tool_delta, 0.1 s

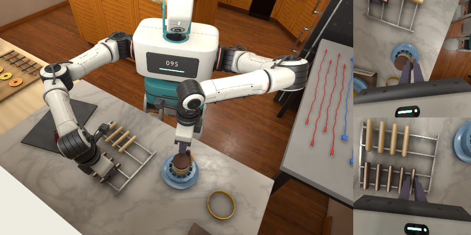R -203 713 322, 13 98 16, 80 0 -60, 14. L 52 626 374, 0 100 -1, 18 1 98, 9. Base. Camera 1618, 4 77 63, 100 -5 0

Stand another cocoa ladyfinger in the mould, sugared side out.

R500500500500500500496 L500500502499500500508 B500500500
